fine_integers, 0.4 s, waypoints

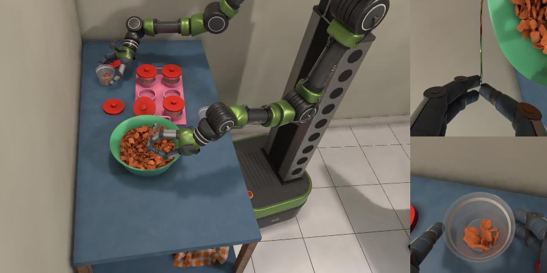R 747 -305 821, 75 14 -64, 18 -98 -1, 94, tips 0 -56 145, 12 55 147, -12 55 147. L 698 240 959, 94 -28 -18, -5 41 -91, 0, tips 0 9 144, 12 -4 146, -12 -5 145. Base. Camera 886 944 1839, -31 -59 -75, -93 35 11
74713,-30454,82068,-27673,-2435,-12865,9379,0,-5613,14537,1152,5478,14665,-1151,5474,14652,69798,23979,95889,-8077,17008,-10510,0,0,875,14398,1152,-443,14559,-1151,-536,14543,0,0,0

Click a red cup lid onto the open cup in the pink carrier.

72888,-30964,87248,-27672,-2434,-12865,9315,0,-5378,14535,1151,5299,14662,-1151,5295,14649,69806,23958,95895,-8051,17035,-10446,0,0,-1621,12906,1151,1689,13229,-1152,1841,13073,-2,1,-1
